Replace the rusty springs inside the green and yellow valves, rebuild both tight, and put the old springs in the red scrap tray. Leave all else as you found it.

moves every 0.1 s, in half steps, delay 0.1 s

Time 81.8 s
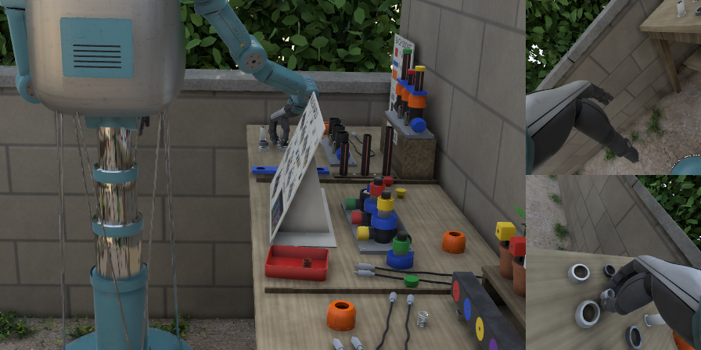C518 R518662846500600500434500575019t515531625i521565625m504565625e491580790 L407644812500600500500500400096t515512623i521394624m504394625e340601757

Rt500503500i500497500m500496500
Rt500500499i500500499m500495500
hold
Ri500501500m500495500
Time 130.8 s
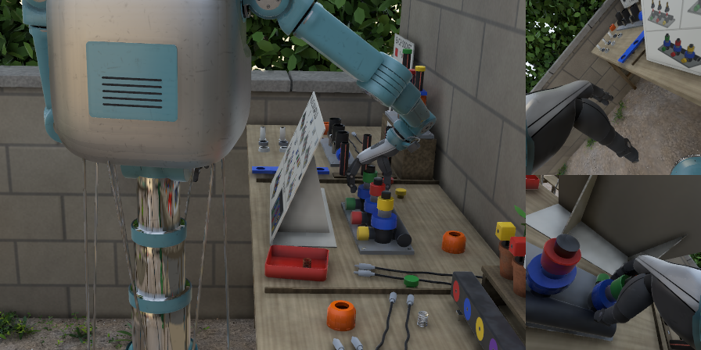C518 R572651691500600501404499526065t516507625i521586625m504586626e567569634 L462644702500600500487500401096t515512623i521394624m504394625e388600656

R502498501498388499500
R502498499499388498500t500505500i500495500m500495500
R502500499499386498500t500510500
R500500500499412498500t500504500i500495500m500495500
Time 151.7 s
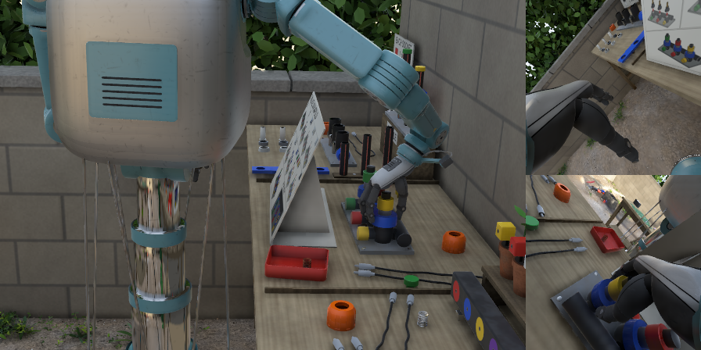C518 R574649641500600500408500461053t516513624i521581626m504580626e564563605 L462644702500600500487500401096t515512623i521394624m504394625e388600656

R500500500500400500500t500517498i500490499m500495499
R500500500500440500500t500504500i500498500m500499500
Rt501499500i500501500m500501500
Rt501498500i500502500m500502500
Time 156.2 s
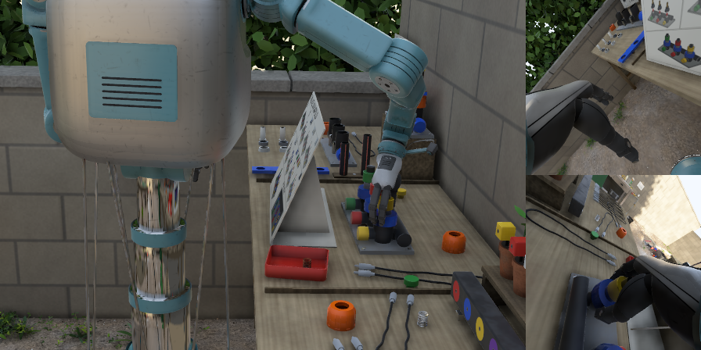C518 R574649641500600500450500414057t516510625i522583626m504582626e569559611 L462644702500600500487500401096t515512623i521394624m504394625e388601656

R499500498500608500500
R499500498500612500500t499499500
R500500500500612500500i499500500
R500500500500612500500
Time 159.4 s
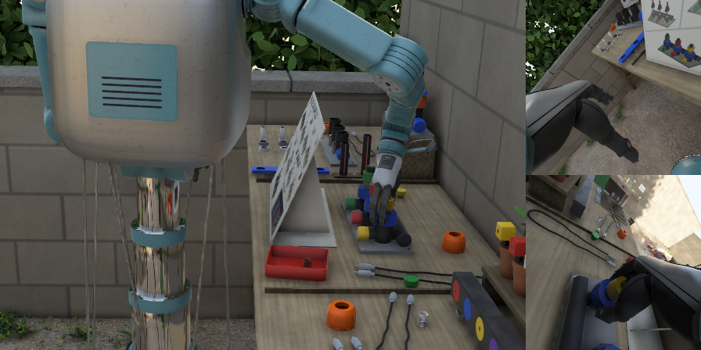C518 R574649641499600500454500411055t516511625i522582625m504580626e570558611 L462644702500600500487500401096t515512623i521394624m504394625e388600656

R500500500t500497500i500502500m500502500
Rt500496500i500504500m500506500
Rt500497500m500504499
R500500500500526500500t500499500i499501500
R500500500500570500500
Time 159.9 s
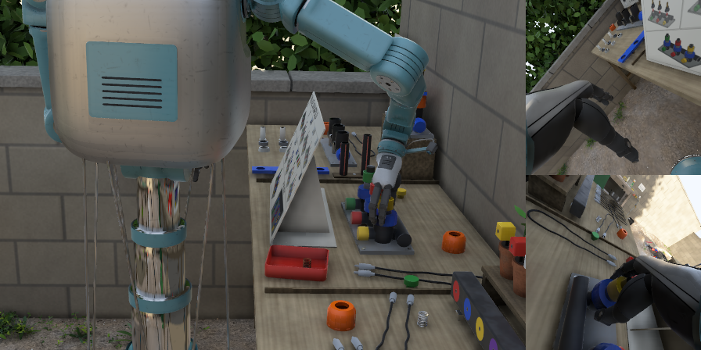C518 R574649641499600500454500411063t516507625i522586625m504586626e570558611 L462644702500600500487500401096t515512623i521394624m504394625e388600656

R499500498500600500500
R499502498500610500500
R500502500500612500500
R500500500500612500500
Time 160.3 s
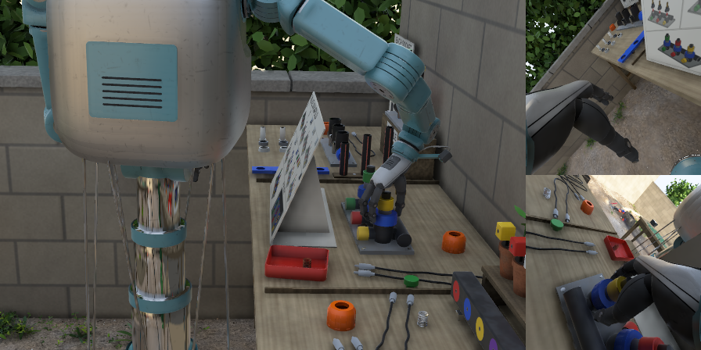C518 R574649641500600500410500457064t516507624i521586625m504586625e566561606 L462644702500600500487500401096t515512623i521394624m504394625e388600656

R500500500500610500500
R500500500500610500500
R499500498500612500500
R499500498500612500500
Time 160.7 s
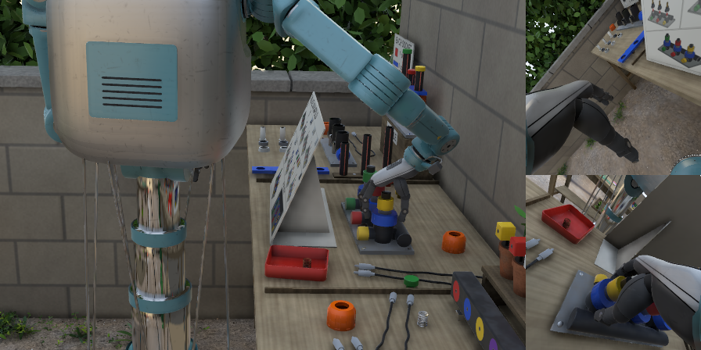C518 R574649641500600500407500538063t516507624i521586625m504586625e556565593 L462644702500600500487500401096t515512623i521394624m504394625e388600656

R500500500500610500500e420508435
R500500500500610500500
R498500501500610500500t499505500i500495500m501495500e397518452
R498500501500612500500e387528467
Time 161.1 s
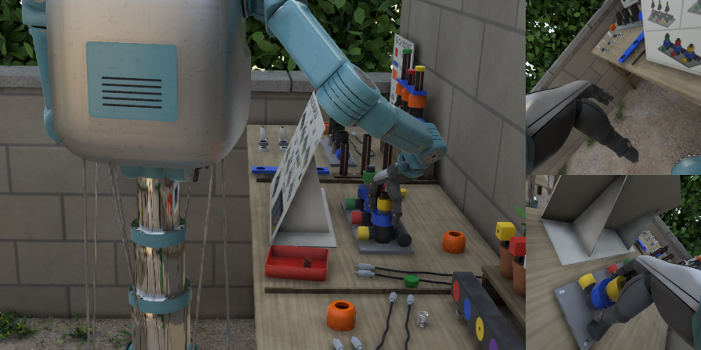C518 R574649641500600500466500594063t516507624i521586625m504586625e539567579 L462644702500600500487500401096t515512623i521394624m504394625e388601656

R499500502502586499500t500505500i500495500m500495500
R499500502501542498500t500504500i500501500m500496500
R501500502500486500500t501507500i500495500m500498500
R500502500500432500500t502526496i500483498m500493499e565484511
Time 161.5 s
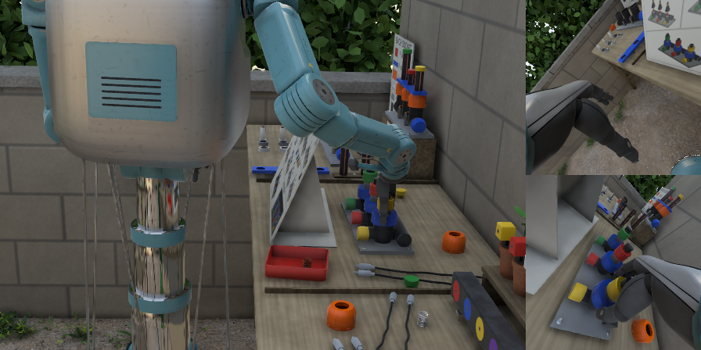C518 R574649641500600500525500597055t515512625i521582625m504581625e522571574 L462644702500600500487500401096t515512623i521394624m504394625e388601656

R500500500500398500500t503542488i499472494m500487497
R499500502500388500500t503545484i499469492m500485496
R499500502501386502500t503543486m501483496
R499498502500386500500t503537489i500474494m501486497
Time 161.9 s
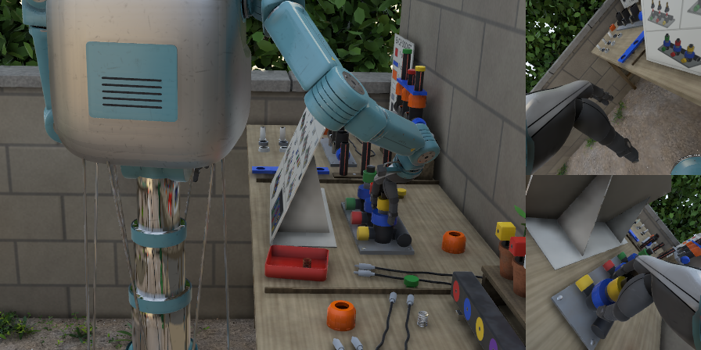C518 R574649641501600500462500593050t515515624i521581625m503579625e538568579 L462644702500600500487500401096t515512623i521394624m504394625e388601656

R499498502500386500500t502530493i500479496m501489498
R498498501498388501500t501523496i499484498m501492499
R498498501498388501500t500516498i499489499m500495499
R500498500498386501500t500512498i499492499m500496499
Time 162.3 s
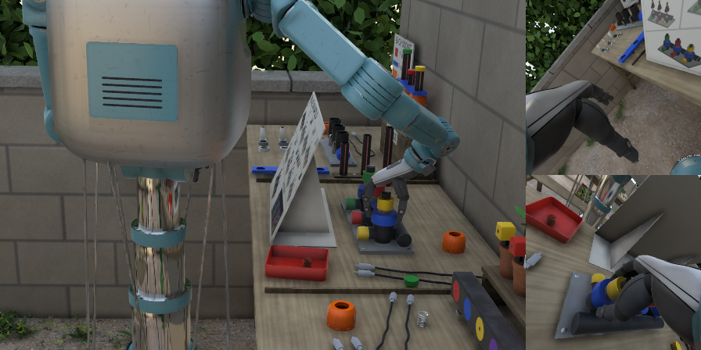C518 R574648641500600501406500534051t515514625i521580625m504579625e556566593 L462644702500600500487500401096t515512623i521394624m504394625e388601656

R500498500500386500500t500510499i500494500m500497500e553474562
R500498500500388500500t500507500i500495500m500498500
R500496500500388500500t500511499i500493499m501497499
R500496500500388500500t500518498i500488499m501494499
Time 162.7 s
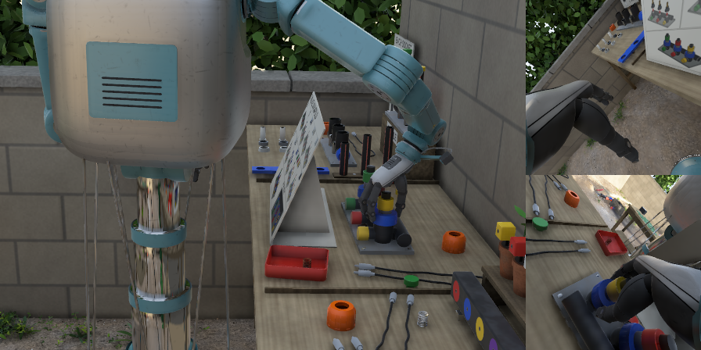C518 R574648641500600500412500453053t515513625i521581626m504580626e566561606 L462644702500600500487500401096t515512623i521394624m504394625e388601656

R500496500500414500500t501526495i499483497m501491498
R500496500500458500500t502528494i499482497
R500496500i499483497m500491498
Rt502524495i499484497
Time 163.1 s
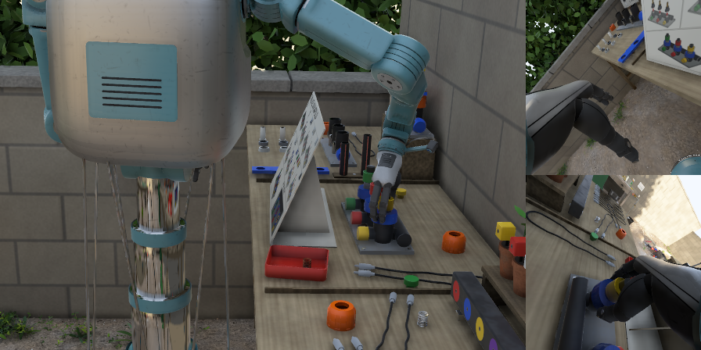C518 R574647641500600500454500411051t514514625i521580625m504579625e570557611 L462644702500600500487500401096t515512623i521394624m504394625e388601656

Rt502521496i499486498m500492498
Rt502519497i499488498m500493498
Rt502517498i500489499m500494499
R500492500t501515498i500490499m500495499
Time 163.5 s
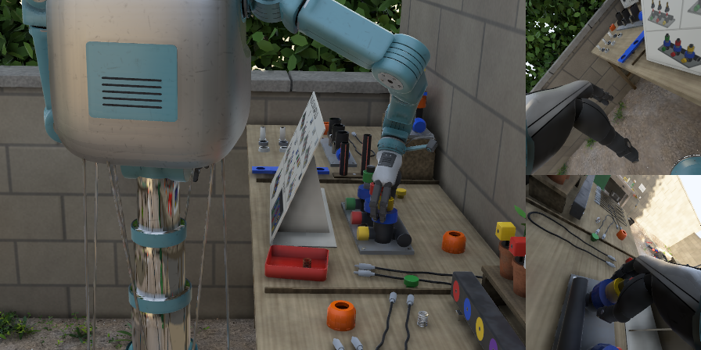C518 R574647641500600500454500411051t515513624i521580625m504579625e570557611 L462644702500600500487500401096t515512623i521394624m504394625e388601656

R500480500
R500470500t501517498
R498464501t501518498i499489499
R500458500t501519497i499488499m501494499
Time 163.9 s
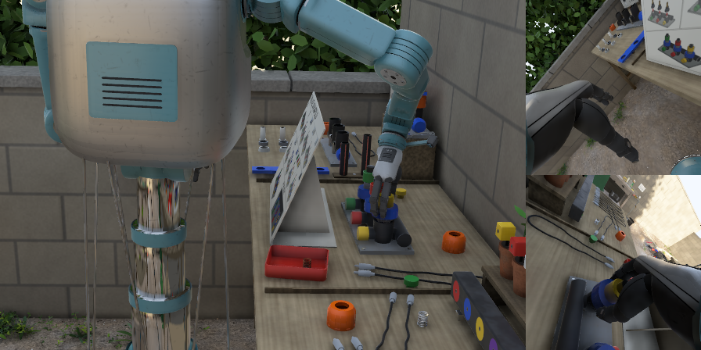C518 R574644641500600500454500411052t515513624i521580625m504579625e571554610 L462644702500600500487500401096t515512623i521394624m504394625e388601656

R500456500
R501464498498504501500t501520497i499487498
R502482491498514501500m500493499
R503500482500528500500t501521497
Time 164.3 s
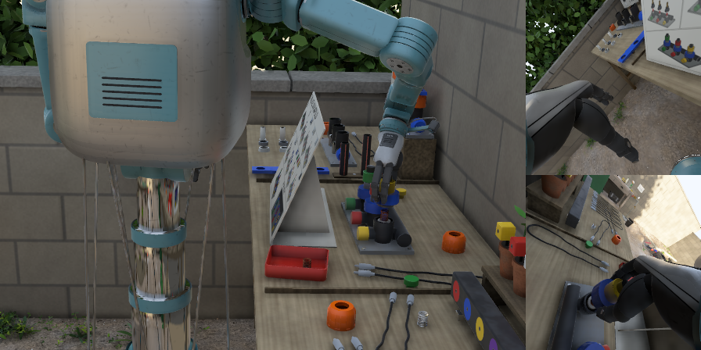C518 R574635641500600500453500412052t515513624i521580626m504579625e573548608 L462644702500600500487500401096t515512623i521394624m504394625e388601656

R507512471500542500500t501520497
R506518463500552500500
R508520460500558500500
R508520460500560500500
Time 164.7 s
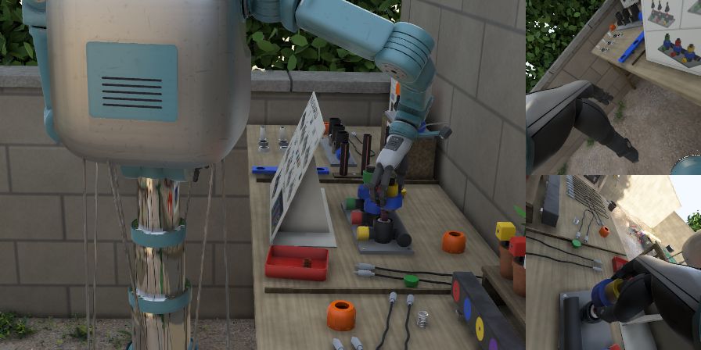C518 R575637635500600500430500428051t515513624i521580625m504579625e569551601 L462644702500600500487500401096t515512623i521394624m504394625e388601656

R508520460500562500500t501519498i500488499
R508522460499562498500e472514466
R507522459499560498500e470516467
R508522460500560500500e458532468
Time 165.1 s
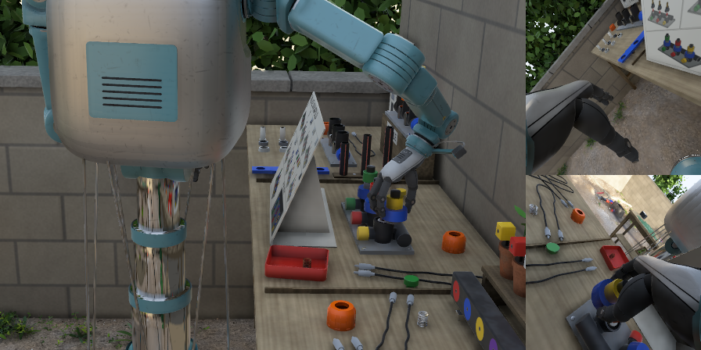C518 R577641627500600500406500467052t515513625i521580626m504579625e563555593 L462644702500600500487500401096t515512623i521394624m504394625e388601656

R508522460500560500500t501518497m501494498e455536471
R506528463500556500500i499489499m501494499
R505536467499548498500t501517498
R506536476499536498500t501518498m500494499
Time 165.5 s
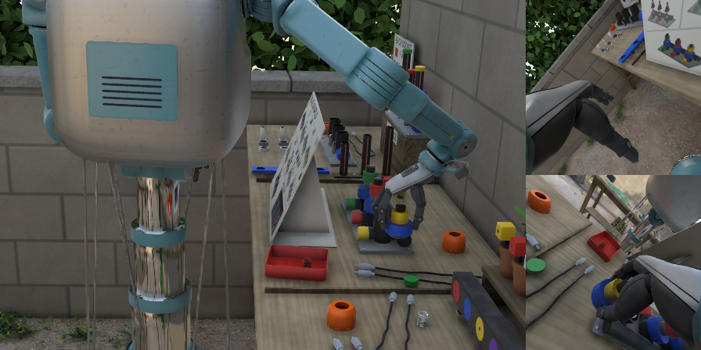C518 R578647618499600500401499511052t515513625i521580626m504579625e555561588 L462644702500600500487500401096t515512623i521394624m504394625e388600656

R504528484500524500500t501520497i499487498m500493498
R502516491500512500500i499486498
R501508496499504498500
R499502498499502498500i500487498
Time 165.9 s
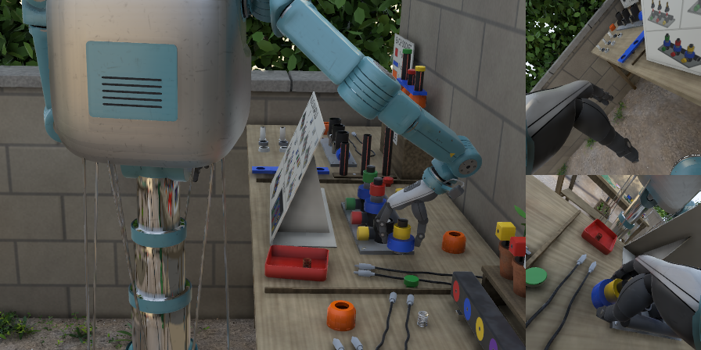C518 R579653614500600500405499530051t515513625i521580626m504579625e552565588 L462644702500600500487500401096t515512623i521394624m504394625e388600656

R500500500
hold
hold
hold
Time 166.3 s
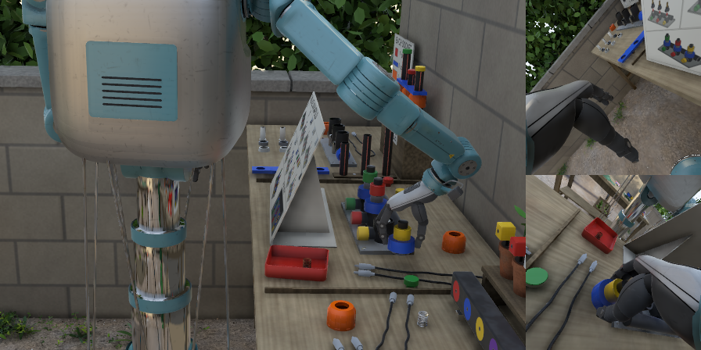C518 R579653614500600500405500531051t515513625i521580625m504579625e551565588 L462644702500600500487500401096t515512623i521394624m504394625e388600656

R500514500
R500528500
R500534500
R500530500
